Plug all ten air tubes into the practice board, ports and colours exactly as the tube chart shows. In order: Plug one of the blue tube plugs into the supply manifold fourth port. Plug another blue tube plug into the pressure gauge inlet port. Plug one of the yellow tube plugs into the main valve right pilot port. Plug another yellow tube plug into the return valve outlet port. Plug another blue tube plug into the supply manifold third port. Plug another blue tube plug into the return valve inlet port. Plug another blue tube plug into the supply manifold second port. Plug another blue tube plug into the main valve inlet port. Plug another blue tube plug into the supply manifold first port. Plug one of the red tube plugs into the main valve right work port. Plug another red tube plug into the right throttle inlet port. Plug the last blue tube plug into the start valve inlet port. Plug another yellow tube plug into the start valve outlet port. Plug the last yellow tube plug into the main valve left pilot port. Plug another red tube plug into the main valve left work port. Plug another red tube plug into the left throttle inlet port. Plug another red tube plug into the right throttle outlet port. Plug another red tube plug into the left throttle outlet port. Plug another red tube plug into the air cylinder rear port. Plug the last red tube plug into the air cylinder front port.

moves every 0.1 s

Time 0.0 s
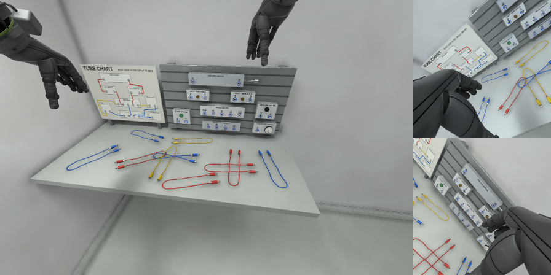C534 R531513354500600500493500600081t513490603i518589604m503589605r489590602l476588586e581498279 L425530335499600500507500400081t513510603i518411604m503410605r489410602l476412586e390515252 E496534

R501499499 L501499499
Lm500501500
Li498500500m500516499r500509501l500502501
Li497500500m500537488r500536496l502520506
Li496500500m501546468r502553473l505545497
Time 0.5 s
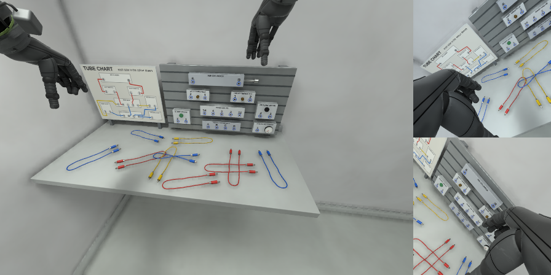C534 R531513354500600500493500600081t513490603i518589604m503589605r489590602l476588586e581498279 L425530335500600500507500400073t513510603i515411604m503439598r489436601l478426591e390514252 E496534

Li497500500m502534464r502543457l506551473
Lm501515474r502519463l503531461
Ll501509472
Lm500501494l500500487
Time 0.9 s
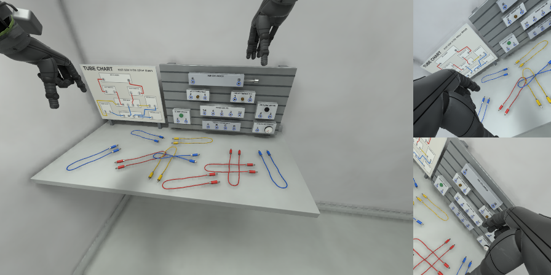C534 R531513354500600500493500600081t513490603i518589604m503589605r489590602l476588586e581498279 L425530335500600500507500400061t513511603i513411604m505464566r491467559l482467554e390514252 E496534

Lr500499496l501500495
Rm500499500
Ri498500500m500484499r500491501l500498501 Lr500500498
Ri496500500m500463488r500464495l502480506 Lr500500499
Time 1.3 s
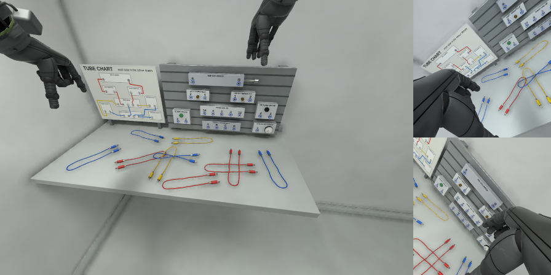C534 R531513354500600500493500600081t513490603i517589604m503579605r489583603l477586587e581498279 L425530335500600500507500400061t513511603i513411604m505464563r491466556l482468550e390514252 E496534

Ri496500500m501454468r502447473l505455497
Ri497500500m502466463r502458456l506449473
Rr502481463l503469461
Rl502491469
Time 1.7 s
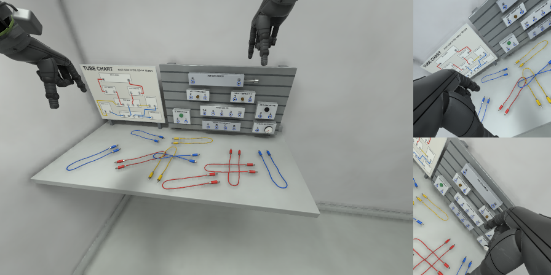C534 R531513354500600500493500600061t513490603i513589604m505537567r491533560l482532558e581498279 L425530335500600500507500400061t513511603i513411604m505464563r492466556l482468550e390514252 E496534

Rm500499495l500500489
Rm500500496r500501496l501500496
R501498498r500501497 L500497499
R501492498r500500499e500492501 L500491499e500492501
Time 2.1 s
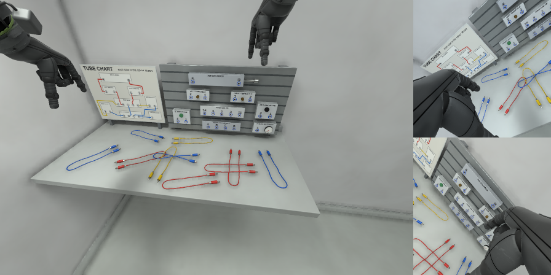C534 R532513354500600500493500600061t513489603i513589604m505537563r492534556l482532551e581498279 L425529335500600500507500400061t513511603i513411604m505464563r492466556l482468550e390514252 E496534

R500483498r500500499e500484501 L501483498e500483501
R500474499e499475501 L501474498e501475501
R501467499e496472502 L501467498e502470501
R501466499e496471502 L501465499e503470502
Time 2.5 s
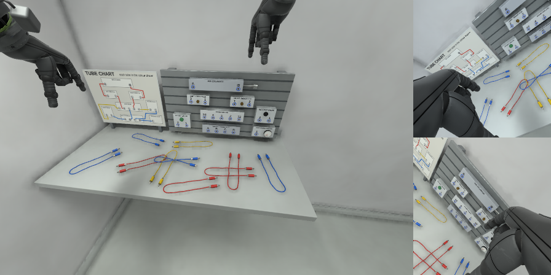C534 R531512354500600500493500600061t513489603i513589604m505537563r492534555l482532550e581499279 L425529335500600500507500400061t513511603i513411604m505464563r492466556l482468550e390515252 E496534

R501468499e497472501 L501468499e502471502
R501472499e499473501 L501472499e501473501
R501473499e500473501 L501473499e500473501
R501472498e500473501 L501472499e500472501
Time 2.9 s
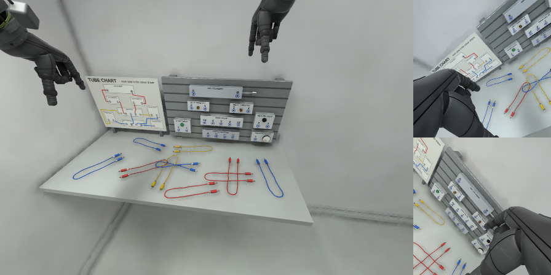C534 R531511354500600500493500600061t513489603i513589604m505537563r492534555l482532550e580499279 L425528335500600500507500400061t513511603i513411604m505464563r492466556l482468550e391515252 E496534

R501472498e500473501 L501472498e500472501
R501474498e501473501 L501474498e500473501
R501480499e502476501 L500480498e498476500
R501488499 L500488499
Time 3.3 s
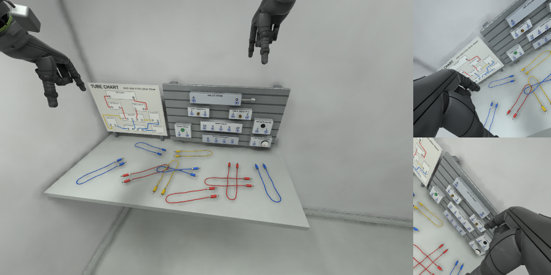C534 R531512354500600500492500600061t513489603i513589604m505537563r492534555l482532550e580499279 L425529335499600500507500400061t513511603i513411604m505464563r492466556l482468550e390515252 E496534

hold
hold
hold
hold
R502502497500499500500 L501502497500502500500
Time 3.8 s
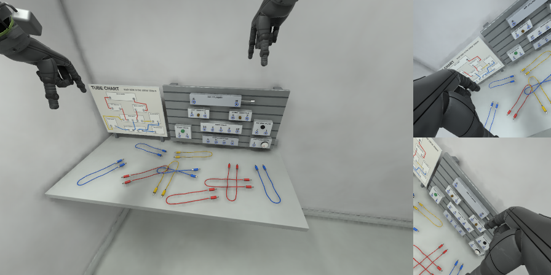C534 R532513354500600500493500600061t513489603i513589604m505537563r492534555l482532550e581498279 L425530335500600500507500400061t513511603i513411604m505464563r492466556l482468550e390515252 E496534

R510522491500492500500t500506501i500495501e521504491 L499524491500510500500t500494501i500505501e488514492
R520545484499485500500t500509500i500490498e543514487 L496549484499520501500t500491500i499511498e475532485
R528564477499480500500t500511495i500488493e559526485 L494570477499528501500t500489495i500512494e467547479
R531572473499478500500t500513488i500487486e564540488 L494578472500531501500t500487488i500513487e467557475
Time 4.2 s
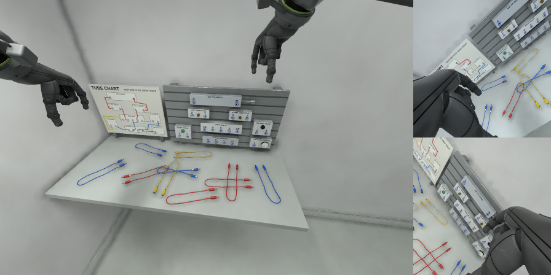C534 R536524351501600499480501598045t513499603i513577602m505537563r492534555l482532550e592502276 L424542332499600500490499400045t513501603i513423602m505464563r492466556l482468550e384523248 E496534

R532574472500477500500t500511487i500489489 L495580470502532500500t500489487i500510489e470561471
R532575471500477500500t501511491i501490494 L495580469503532500500t501489491i501510493
R532574470501477500500t501511496i501490499 L495581470504532499500t501489496i501510498
R532574470501477500500i501495500 L494582470505532499500i501505500
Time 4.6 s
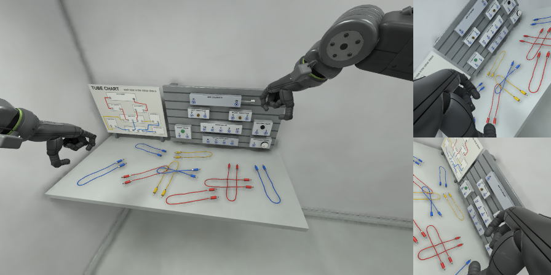C534 R546549342501600501456500590023t514514591i514563591m505537563r492534555l482532550e612518271 L422569323498600503456502410024t514486591i514437591m505464563r492466556l482468550e375543238 E496534

R531574470502477501500t500504500i500495500 L494582473507532499500t500496500i500505500
R531574471503477501500 L495583477508532499500i500503500
R531575472504477501500i500498500 L495584482509531499500
R532575474505476501500t500501500 L496580487510529498500t500499500
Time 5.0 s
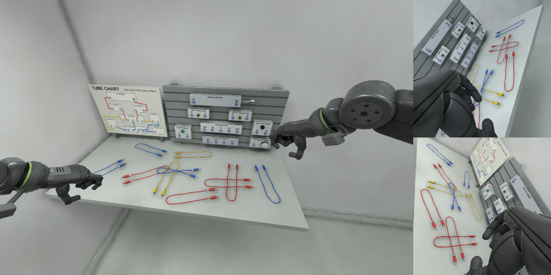C534 R556573334500600504435497576017t514518591i514559591m505536563r492534555l482532550e625539263 L421596316502599511427509432017t514482591i514441591m505464563r492466556l482468550e373557228 E496534

R533576476505475502500t500502500 L496558492508520499500i500502499m500500499
R534576479506475502500t500503499i501496499m500500499l500501499 L497532496t500494498i501507498m500500498r500500498l500499498
R535576483507475502500t500502500i500499500m501500500 Lt500499500i500501500m501500500r500500499l500499500
R534572487508476502500i500501500m500500501 Li499498501m500500501r500500501
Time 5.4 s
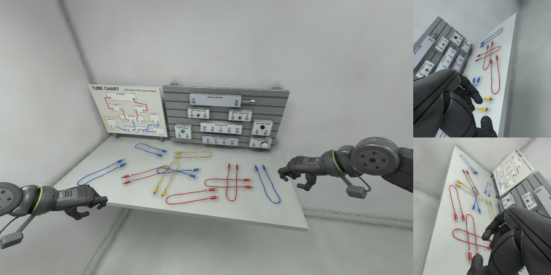C534 R567598327495599510416491554013t514521590i515556591m505536562r492534555l482533550e631556250 L420610314506598517417514447011t514478590i515446590m505464561r492466555l482467549e373559227 E496534

R525553492507483502500m500500501 Lt500501501i499496501r500500501l500500501
Rl500500501
hold
R501502499
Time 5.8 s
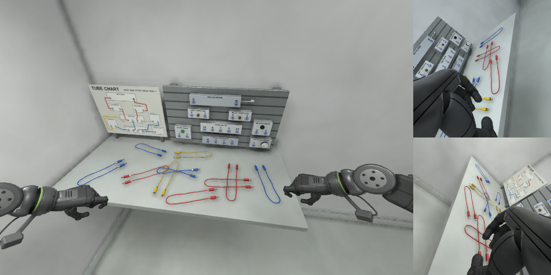C534 R573611326491598515410486541014t514521591i514559591m505536563r492534555l482533550e631559246 L419611314505598517417514447014t514479591i514442591m505464563r492466556l482467550e373559227 E496534

hold
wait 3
L501499498
R500498498
hold
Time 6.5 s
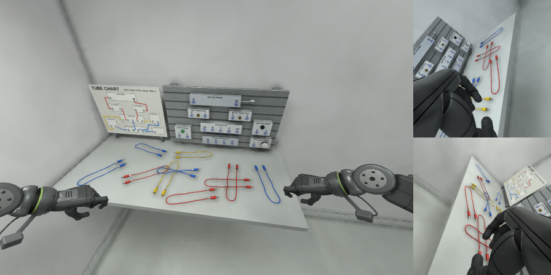C534 R573611326492599515410486540014t514521591i514559591m505536563r492534555l482533550e631559246 L420610314505598517417514447014t514479591i514442591m505464563r492466556l482467550e373559227 E496534

hold
hold
hold
R482512511494514497500i500499500
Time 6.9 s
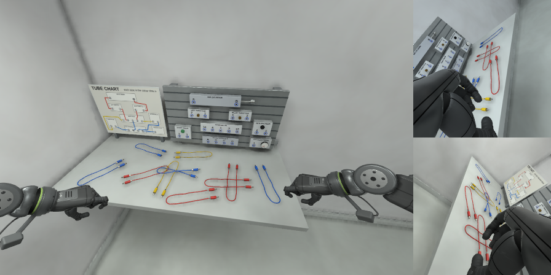C534 R573611326492599515410486541014t514521591i514559591m505536563r492534555l482533550e631560246 L420610314505598517417514447014t514479591i514442591m505464563r492466556l482467550e373559227 E496534

R463523523489527495500e490482552 Le500499501
R445531531487538495500e481483573 Le500498501
R435531533489541497500e471495582
R429531534492544498500e461506586
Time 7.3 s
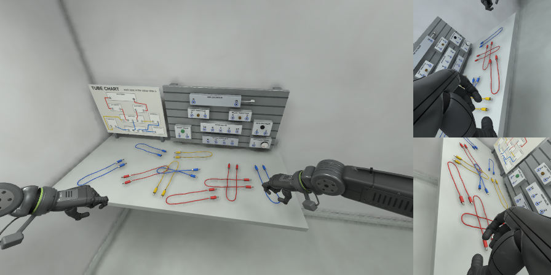C534 R558621334502600500432501574014t514521591i514558591m505536563r492534555l482533550e626554265 L420610314505598517417514447014t514479591i514442591m505464563r492466556l482467550e373559227 E496534

R427532535495547499500e447512588 Le500501500
R431536537498550500500e436522584
R437540538502551501500e430530574
R450549538504550501500e429540559
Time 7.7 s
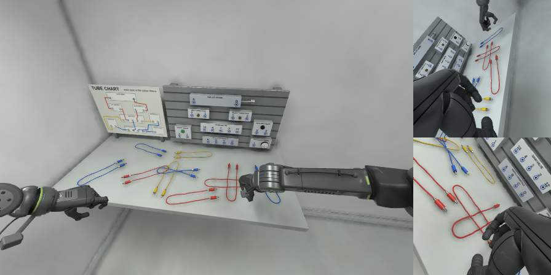C534 R537633346502600494480506598014t514521591i514558591m505536563r492534555l482533550e608560292 L420611314505598517417514447014t514479591i514442591m505464563r492466556l482467550e373559226 E496534

R464558536506547501500e431543545
R478549527506535501500e446535529
R489531516505521501500e467522515
R496513506e485510506
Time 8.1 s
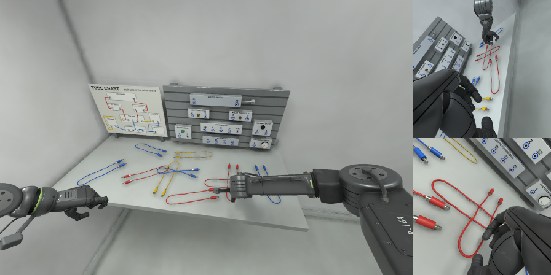C534 R530647355500600498516502599014t514521591i514558591m505536563r492534555l482533550e590571303 L420611313506598517417514447014t514479591i514442591m505464563r492466556l482467550e373559226 E496534

hold
hold
hold
R502508500
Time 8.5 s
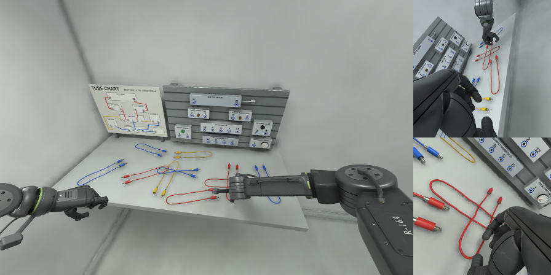C534 R529648355500600499518501598014t514521591i514558591m505536563r492534555l482533550e589572304 L420611313506598517417514447014t514479591i514442591m505464563r492466556l482467550e373559226 E496534

R502515500
R503521499501500500500
R503523499
R503524498501501500500
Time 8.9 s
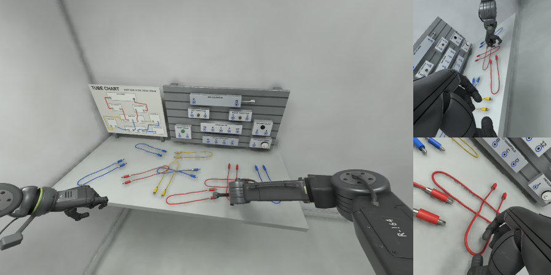C534 R530654355500600500518500598014t514521591i514558591m505536563r492534555l482533550e588575303 L420611313506598517417514447014t514479591i514442591m505464563r492466556l482467550e373559226 E496534

R502522499
R501515499
R501508499
hold
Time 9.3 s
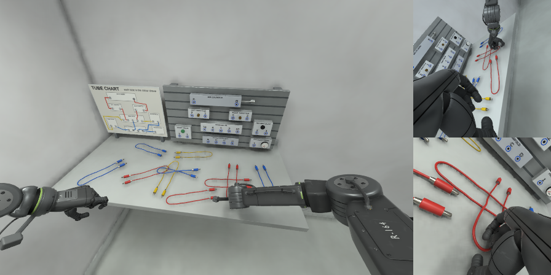C534 R530659355500600500519500598014t514521591i514558591m505536563r492534555l482533550e586579303 L420611313506598517417514447014t514479591i514442591m505464563r492466556l482467550e373559226 E496534

hold
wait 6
R501500499t501505500i501495501
hold
Ri501495500
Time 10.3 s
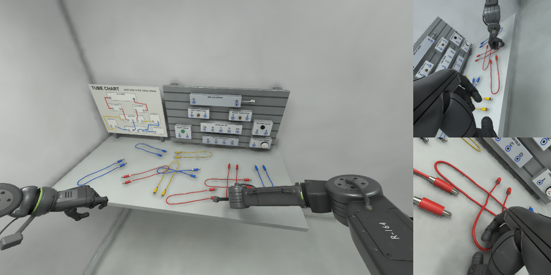C534 R530660355500600500519500598009t514524591i515554592m505536563r492534555l482533550e586579303 L420611313506598517417514447014t514479591i514442591m505464563r492466556l482467550e373559226 E496534

Ri500495500
Rt500501500i500495500
Rt500502500i500495500
R501500499t500503500i501495500
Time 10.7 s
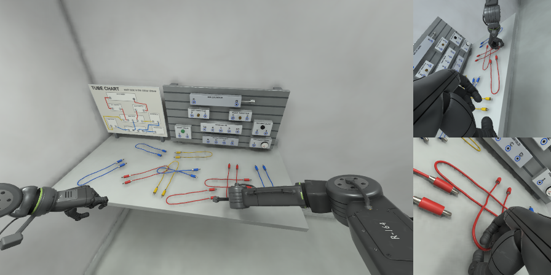C534 R530660355500600500519500598003t515527591i515549592m505536563r492534555l482533550e586579303 L420611313506598517417514447014t514479591i514442591m505464563r492466556l482467550e373559226 E496534

Rt500503500i501495500
Rt500504500i501495500
Rt500504500i500496500
Rt500504500i500496499
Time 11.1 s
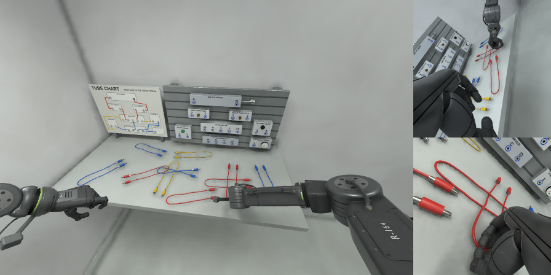C534 R530660355500600500519500598000t515530591i516544592m505536563r492534555l482533550e586579303 L420611313506598517417514447014t514479591i514442591m505464563r492466556l482467550e373559226 E496534

Rt500505500i501495499
Rt500501499i500499499
Rt501507496i501493496m500500498l500500499
Rt501513492i502488491m500500497r500500498l500500498
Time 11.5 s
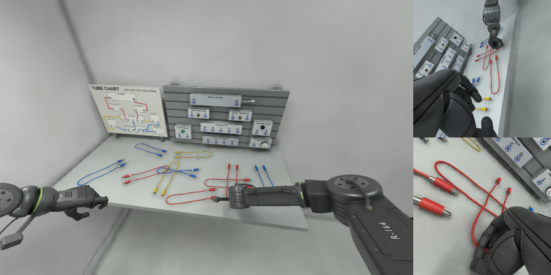C534 R530660355500600500519500598000t515530591i516543592m505536562r492534555l482533550e586579303 L420611314506598517417514447014t514479591i514442591m505464563r492466556l482467550e373559226 E496534

Rt502517490i503485489
Rm500500497r500500497l501500498
Rl501501498
Rm500500497r500500498
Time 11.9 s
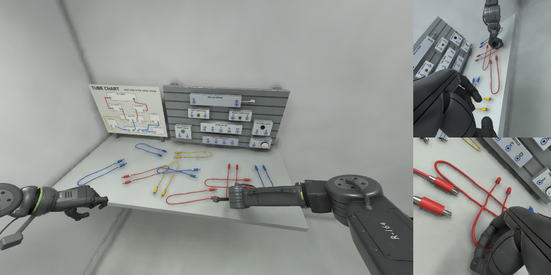C534 R530660355500600500519500598000t515531591i516543592m505537558r492534552l482534547e586579303 L420611313506598517417514447014t514479591i514442591m505464563r492466556l482467550e373559226 E496534

Rr500500498l500500498
Rm500500497r500500498l500500498
Rr500500498
R501500499m500500498r500501498l500500498
R500500495m500500498r500501498e499498501
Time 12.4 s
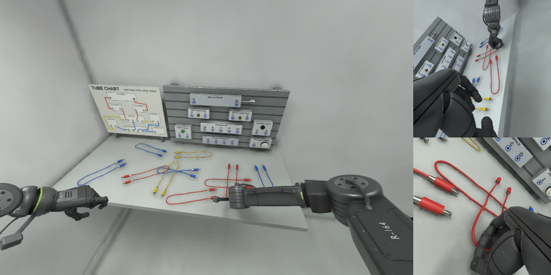C534 R530660355500600500519500598000t515531591i516543592m505537555r492534549l482534544e586579303 L420611313506598517417514447014t514479591i514442591m505464563r492466556l482467550e373559226 E496534

R500500489l500501498e501498500
R499500482i503485489m500501498r500501499
R498500476
R497500472r500501499
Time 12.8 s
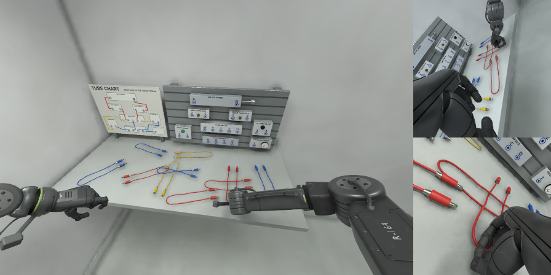C534 R530660349500600500519500598000t515531591i516543592m505538553r492535548l482535543e588579302 L420611313506598517417514447014t514479591i514442591m505464563r492466556l482467550e373559226 E496534

R496500470
R497500471
R498500474e503502498
R499500482
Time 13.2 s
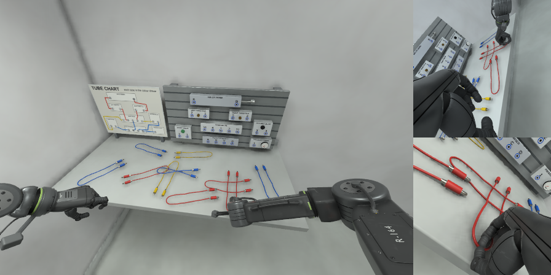C534 R529660341500600501519499598000t515531591i516543592m505538552r492536547l482535543e590580301 L420611313506598517417514447014t514479591i514442591m505464563r492466556l482467550e373559226 E496534

hold
hold
hold
hold
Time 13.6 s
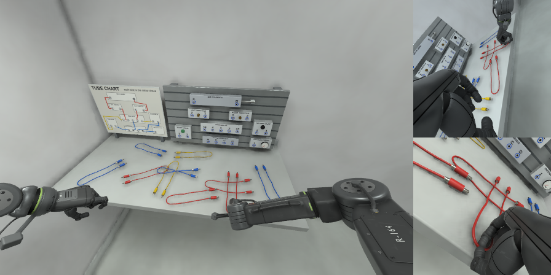C534 R529659339500600500519500598000t515531591i516543592m505538552r492536547l482535543e590579301 L420610313506598517417514447014t514479591i514442591m505464563r492466556l482467550e373559226 E496534

hold
hold
hold
hold
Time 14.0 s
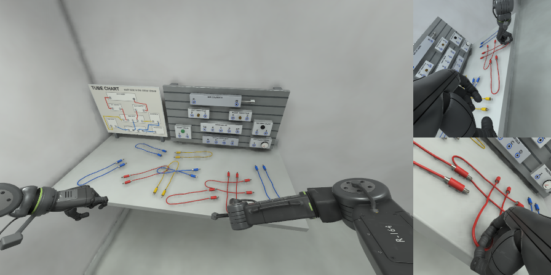C534 R529659339500600500519500598000t515531591i516543592m505538552r492536547l482535543e590579301 L420610313506598517417514447014t514479591i514442591m505464563r492466556l482467550e373559226 E496534

hold
Rr499501500
Rt501513492i502489492m500500501r500500501l500500501
Rt500503497i500501497m500499505r500499503l501498502
Rt499493500i498512499m500499507r500498507l501497504
Rt499489500i498515500m500500505r500499504l500499504
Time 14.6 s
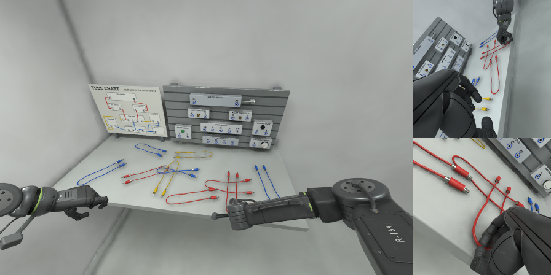C534 R529660339500600500519500598000t515531590i516547590m505537557r492534550l482533545e590579301 L420610313506598517417514447014t514479591i514442591m505464563r492466556l482467550e373559226 E496534

Rt499488501i498514501m500500503r500500502l500500503
Rt500494500i499506501m500500504r500500502
Rl500500501
Rl500500501
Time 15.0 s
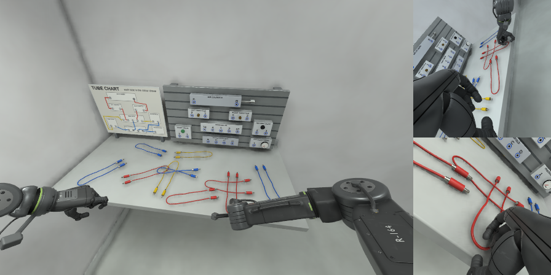C534 R529660339500600500519500598015t514520590i514559591m505537562r492534554l482533548e590579301 L420610314506598517417514447014t514479591i514442591m505464563r492466556l482467550e373559226 E496534

Rr500500502l500500501
R501499499l500500501
R501493499r500500501
R501485499l501500501
R501473499
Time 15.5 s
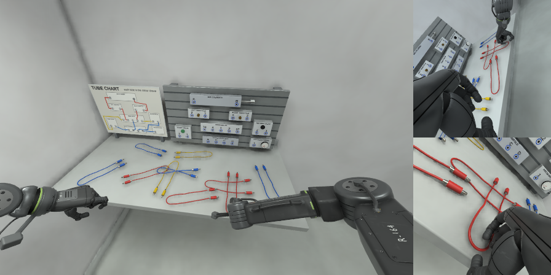C534 R529657339500600500519500598015t514520590i514559592m505537563r492534556l482533550e590579301 L420610313506598517417514447014t514479591i514442591m505464563r492466556l482467550e373559226 E496534

R501463499i500499500
R507450502e513467501
R515440504e518453499
R527439500e528452490
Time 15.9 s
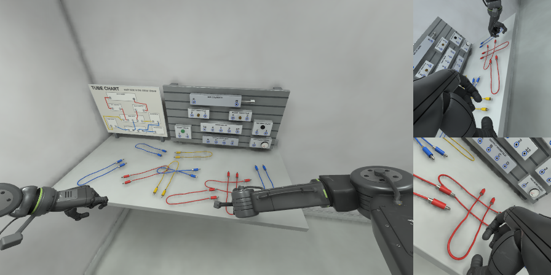C534 R531641340500600501518499598015t514520590i514558592m505537563r492534556l482533550e595570301 L420610313506598517417514447014t514479591i514442591m505464563r492466556l482467550e373559226 E496534

R537445491e538460478
R534462488
R523479490
hold
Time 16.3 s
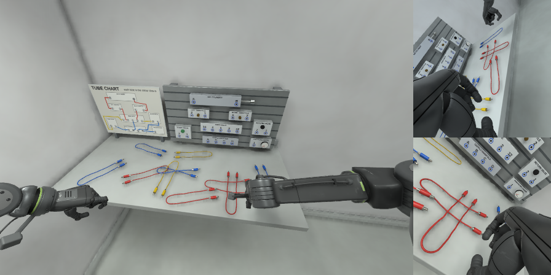C534 R540629338500600501519499598015t514520590i514558592m505537563r492534556l482533550e605559295 L420610314506598517417514447014t514479591i514442591m505464563r492466556l482467550e373559227 E496534

hold
hold
hold
R501499499 L501499499500501500500 B501501500
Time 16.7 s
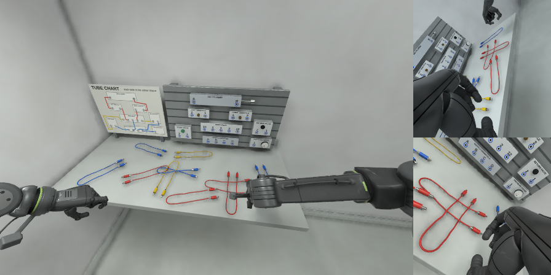C534 R541629337500600500519500598015t514520590i514558592m505537563r492534556l482533550e606559294 L420610313506598517417514447014t514479591i514442591m505464563r492466556l482467550e373559226 E496534

B506504497
B515509494
B525514490
B535520486
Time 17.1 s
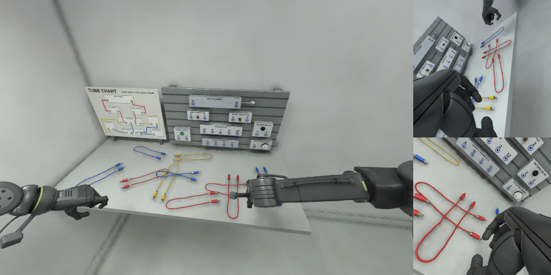C534 R540629338500600501519500598015t514520590i514558592m505537563r492534556l482533550e606559294 L420610314506598517416514447014t514479591i514442591m505464563r492466556l482467550e374559226 E496534

B543525483
B549528481
B554531479
B558533477
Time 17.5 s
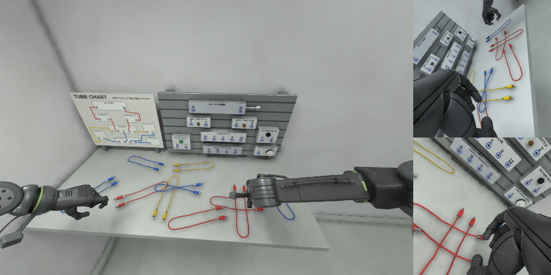C534 R541629338500600500519500598015t514520590i514558592m505537563r492534556l482533550e607559293 L420610314506598517416514447014t514479591i514442591m505464563r492466556l482467550e375559223 E496534

B560534476
B560533476
B558533477
B554531478
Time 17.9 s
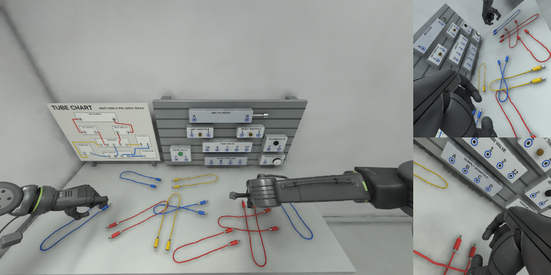C534 R541629337500600500519500598015t514520590i514558592m505537563r492534556l482533550e607559292 L420610313506598517416514447014t514479591i514442591m505464563r492466556l482467550e375559223 E496534

B549528480
B542524483
B534520487
L502498497 B525515490
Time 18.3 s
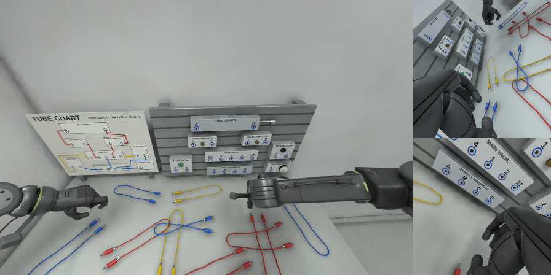C534 R541629337500600500519500598015t514520590i514558592m505537563r492534556l482533550e607559292 L420610313506598517416514447014t514479591i514442591m505464563r492466556l482467550e375559224 E496534

B516509494
hold
hold
hold
